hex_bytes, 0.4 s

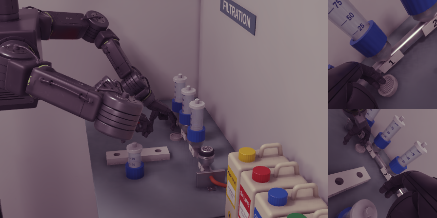R -93 706 1382, 0 100 0, 83 0 56, 64, tips 12 1 105, 20 78 106, 6 77 105, -8 34 55, -18 33 49. L -8 799 1629, 1 100 0, -98 1 -20, 64, tips 13 -1 105, 20 -78 105, 5 -77 106, -8 -34 55, -18 -33 50. Base. Camera 846, 0 41 91, 100 0 0

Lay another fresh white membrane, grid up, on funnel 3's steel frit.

80080080080080080034680080080080080080080080080080080080080080080080180C91780080080036D800800800800800800800800800800800800800800800800800800
